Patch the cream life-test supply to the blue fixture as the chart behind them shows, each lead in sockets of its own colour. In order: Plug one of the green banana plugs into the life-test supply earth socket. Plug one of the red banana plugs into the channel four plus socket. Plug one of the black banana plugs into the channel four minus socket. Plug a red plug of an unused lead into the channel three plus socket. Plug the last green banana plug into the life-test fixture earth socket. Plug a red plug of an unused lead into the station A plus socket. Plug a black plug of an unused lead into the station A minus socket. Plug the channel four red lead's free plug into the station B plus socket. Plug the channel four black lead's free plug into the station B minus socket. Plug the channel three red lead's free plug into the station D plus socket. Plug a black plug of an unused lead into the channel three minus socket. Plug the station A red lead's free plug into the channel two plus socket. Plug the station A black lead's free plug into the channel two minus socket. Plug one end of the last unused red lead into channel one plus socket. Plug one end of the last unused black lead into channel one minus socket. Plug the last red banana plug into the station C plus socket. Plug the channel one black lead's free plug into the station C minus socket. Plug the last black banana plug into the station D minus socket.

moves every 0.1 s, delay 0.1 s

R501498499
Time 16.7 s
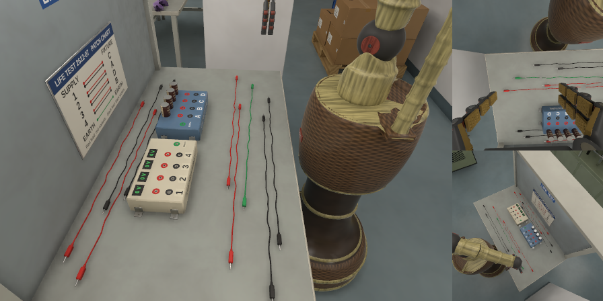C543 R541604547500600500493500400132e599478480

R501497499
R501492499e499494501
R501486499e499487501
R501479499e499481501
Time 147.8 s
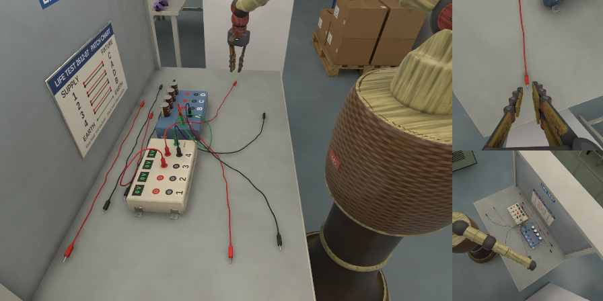C543 R513660573497600507407494536022e564548485

R501512499
R501506497e499525498
Re499520498
hold
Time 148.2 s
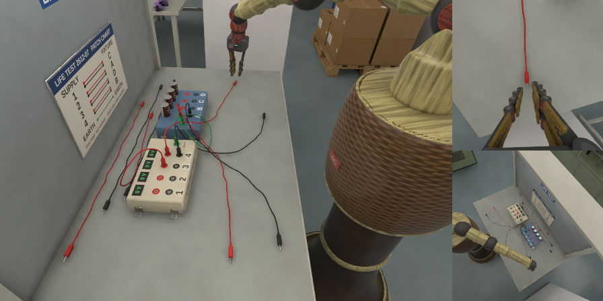C543 R513666575499600509406496534022e564556484

hold
hold
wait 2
R502497497
hold
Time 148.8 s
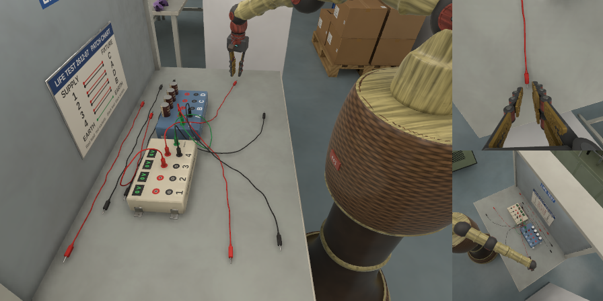C543 R513666575499600509406495534022e564557484

R502497497
hold
hold
R499501491500500499500
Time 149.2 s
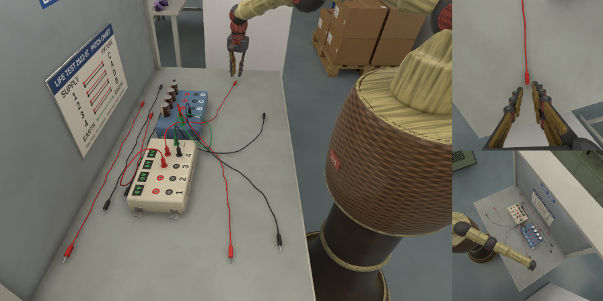C543 R513666574498600509406495534022e564556484

R496506484
R495511482
R497514485
R499515490
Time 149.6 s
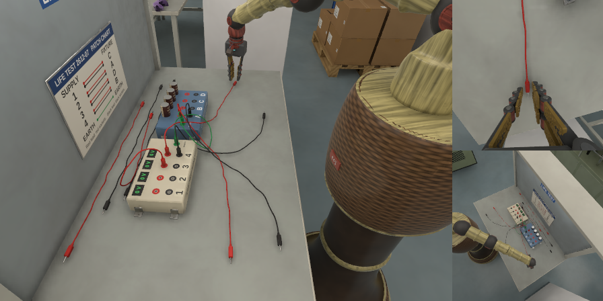C543 R511670569500600509406496534022e562555482

R501514494500499500500
R501510498
R501506498
hold
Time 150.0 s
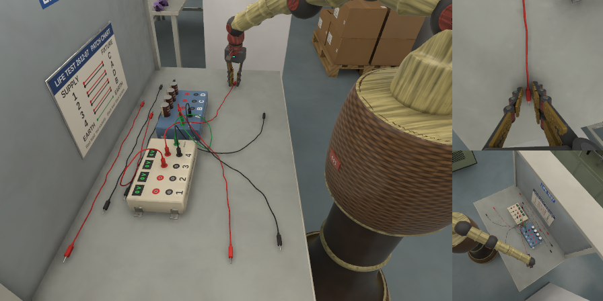C543 R511676568500600509406497533022e562560481

hold
hold
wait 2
R501500498500500500490
R501500498500500500490
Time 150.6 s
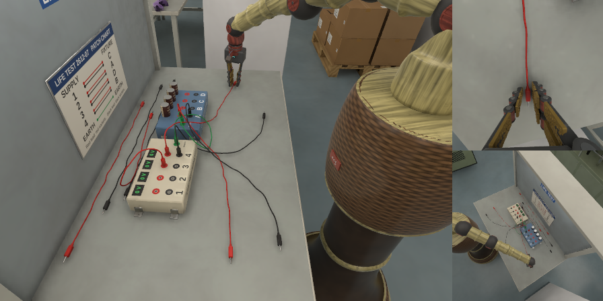C543 R511676568500600509406497533022e562561481

R502500498500500500490
hold
R502500497
R503499497500500500484
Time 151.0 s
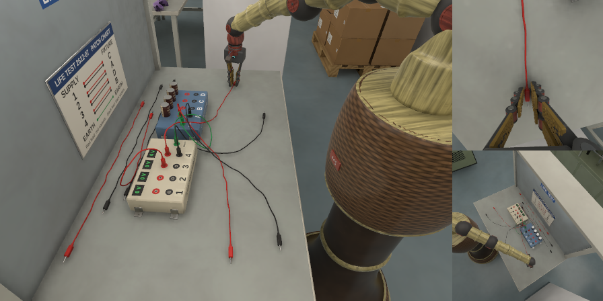C543 R510676568499600509406496533013e562561481

hold
hold
hold
hold
